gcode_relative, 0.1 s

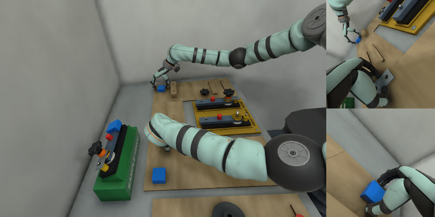R 616 -494 23, 0 0 -100, 100 -5 0, 54, tips 13 6 105, 20 72 105, 5 73 105. L 582 -104 -3, 5 0 -100, -2 100 0, 13, tips 14 -22 90, 14 -56 91, 5 -38 53. Base. Camera 533 331 501, 9 -79 -60, -99 -2 -11

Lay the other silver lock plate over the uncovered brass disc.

T1 G91 G1 X0.0 Y0.0 Z0.0 A0.0 B0.0 C0.0 S54.0
T2 G91 G1 X-0.5 Y0.7 Z2.0 A0.0 B0.0 C0.0 S0.0
